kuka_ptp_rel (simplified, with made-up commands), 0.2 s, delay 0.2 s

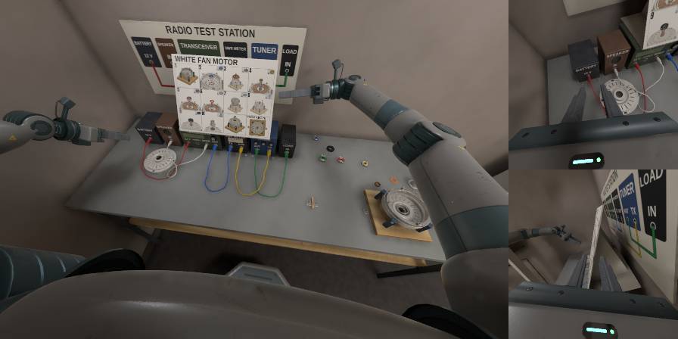R joints 75 20 -76 44 -24 71 -61, 775 2 290, -8 99 -15, 87 0 -50, 30. L joints 93 95 -108 102 -93 33 0, 566 642 169, 66 -8 -75, -13 -99 0, 37. Torso joints 746. Base. Camera 128 13 662, 58 9 -81, 15 -99 0

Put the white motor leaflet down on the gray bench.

R: PTP_REL {A1 -0.27, A2 -1.76, A3 0.03, A4 -0.13, A5 -0.50, A6 -1.60, A7 0.17}
L: PTP_REL {A1 0.01, A2 0.01, A3 0.02, A4 0.06, A5 -0.09, A6 0.03, A7 0.09}
